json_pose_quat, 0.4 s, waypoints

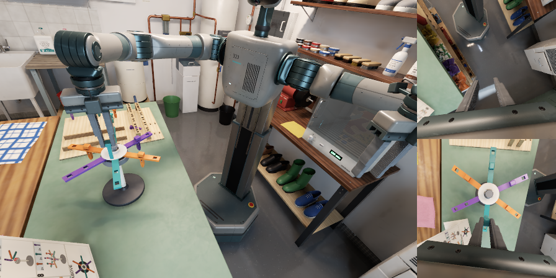R 759 -52 1213, -1 0 -100, -90 44 1, 17. L 362 554 1272, -1 0 -100, -70 71 1, 44. Base. Camera 912 448 1595, -63 -49 -60, -67 74 10
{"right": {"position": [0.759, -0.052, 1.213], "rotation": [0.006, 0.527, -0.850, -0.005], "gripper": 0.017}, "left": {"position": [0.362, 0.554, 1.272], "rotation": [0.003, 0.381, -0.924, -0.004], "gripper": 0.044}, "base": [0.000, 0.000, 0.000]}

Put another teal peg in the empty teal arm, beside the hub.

{"right": {"position": [0.768, -0.033, 1.185], "rotation": [-0.002, 0.541, -0.841, -0.002], "gripper": 0.009}, "left": {"position": [0.362, 0.553, 1.272], "rotation": [0.004, 0.384, -0.923, -0.002]}}
